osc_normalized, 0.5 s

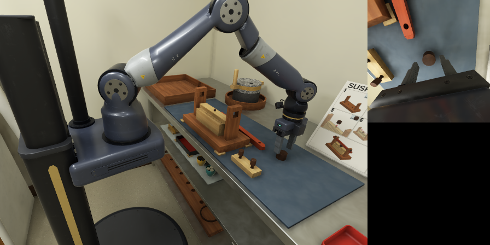R 546 -293 54, 0 0 -100, 99 -11 0, 56. Base. Camera -109 -616 471, 49 74 -46, 84 -54 2

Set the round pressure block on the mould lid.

[-0.001, 0.000, -0.155, 0.000, 0.000, 0.000, -0.02, 0.000, 0.000, 0.000]
